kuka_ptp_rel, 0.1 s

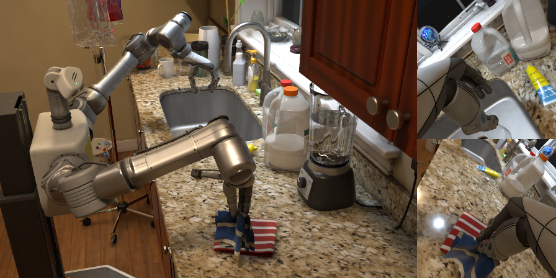R joints -52 119 68 70 144 -93 -61, 497 -567 1052, 0 1 -100, 42 91 1, 0, tips 17 42 135, 26 54 136, 4 52 135, -11 51 131. L joints 112 60 -62 95 -91 95 -123, 563 100 1133, 2 0 -100, -100 6 -2, 40, tips 14 -23 134, 25 -79 135, 6 -79 135, -11 -79 131. Torso joints 514. Camera 235 -1498 1730, 19 88 -44, 97 -22 -3

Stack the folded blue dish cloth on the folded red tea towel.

R: PTP_REL {A1 -0.08, A2 -0.07, A3 -0.50, A4 2.62, A5 -0.08, A6 2.43, A7 1.33}
L: GRIP(40.7)
